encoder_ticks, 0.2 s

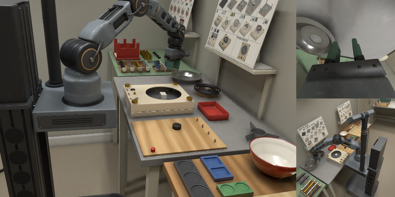R joints -37 50 70 0 61 96, 513 345 102, -1 -1 -100, -86 -52 1, 35. Torso joints 547. Base. Camera 111 -964 501, 19 90 -40, 98 -19 5
1623,2613,2847,2047,2739,3142,35,547,0,0,2048

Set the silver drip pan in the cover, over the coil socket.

1621,2741,2622,2047,2830,3082,35,547,0,0,2048
